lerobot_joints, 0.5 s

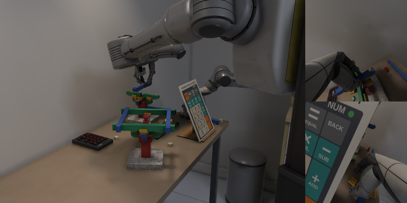R joints 27 33 -48 107 37 -58 29, 572 -66 820, -14 19 -97, 83 56 0, 44, tips 14 21 134, 26 81 135, 7 81 135, -11 43 71. L joints 64 29 -67 90 34 -104 106, 722 115 970, -2 4 -100, -75 -66 -1, 9, tips 16 -36 134, 26 -61 135, 6 -62 135, -11 -47 60. Torso joints 791. Base. Camera -507 711 1288, 85 -44 -29, -46 -89 0
{"right_j1.pos": 26.7, "right_j2.pos": 33.2, "right_j3.pos": -48.4, "right_j4.pos": 107.4, "right_j5.pos": 37.3, "right_j6.pos": -58.3, "right_j7.pos": 29.5, "right_grip.pos": 42, "right_thumb_x.pos": 13.7, "right_thumb_y.pos": 21.0, "right_thumb_z.pos": 133.9, "right_index_x.pos": 26.0, "right_index_y.pos": 80.5, "right_index_z.pos": 135.4, "right_middle_x.pos": 7.3, "right_middle_y.pos": 81.1, "right_middle_z.pos": 134.9, "right_ring_x.pos": -10.6, "right_ring_y.pos": 43.3, "right_ring_z.pos": 70.9, "left_j1.pos": 63.9, "left_j2.pos": 29.2, "left_j3.pos": -67.3, "left_j4.pos": 89.6, "left_j5.pos": 34.3, "left_j6.pos": -103.5, "left_j7.pos": 106.4, "left_grip.pos": 9, "left_thumb_x.pos": 16.2, "left_thumb_y.pos": -36.0, "left_thumb_z.pos": 134.0, "left_index_x.pos": 26.1, "left_index_y.pos": -60.7, "left_index_z.pos": 135.4, "left_middle_x.pos": 6.3, "left_middle_y.pos": -62.3, "left_middle_z.pos": 135.4, "left_ring_x.pos": -10.7, "left_ring_y.pos": -46.9, "left_ring_z.pos": 60.2, "t1.pos": 790.5, "forward.pos": 0.0, "left.pos": 0.0, "turn_left.pos": 0.0}

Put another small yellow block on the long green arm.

{"right_j1.pos": 26.7, "right_j2.pos": 33.2, "right_j3.pos": -48.4, "right_j4.pos": 107.4, "right_j5.pos": 37.3, "right_j6.pos": -58.3, "right_j7.pos": 29.4, "right_grip.pos": 42, "right_thumb_x.pos": 14.1, "right_thumb_y.pos": 20.7, "right_thumb_z.pos": 134.0, "right_index_x.pos": 26.0, "right_index_y.pos": 80.6, "right_index_z.pos": 135.4, "right_middle_x.pos": 7.3, "right_middle_y.pos": 81.1, "right_middle_z.pos": 134.9, "right_ring_x.pos": -10.6, "right_ring_y.pos": 43.2, "right_ring_z.pos": 70.7, "left_j1.pos": 62.7, "left_j2.pos": 28.8, "left_j3.pos": -68.0, "left_j4.pos": 88.8, "left_j5.pos": 32.9, "left_j6.pos": -101.9, "left_j7.pos": 106.6, "left_grip.pos": 0, "left_thumb_x.pos": 13.1, "left_thumb_y.pos": -50.8, "left_thumb_z.pos": 129.2, "left_index_x.pos": 24.4, "left_index_y.pos": -53.0, "left_index_z.pos": 132.7, "left_middle_x.pos": 6.0, "left_middle_y.pos": -55.8, "left_middle_z.pos": 132.5, "left_ring_x.pos": -10.6, "left_ring_y.pos": -46.9, "left_ring_z.pos": 60.2, "t1.pos": 790.6, "forward.pos": 0.0, "left.pos": 0.0, "turn_left.pos": 0.0}
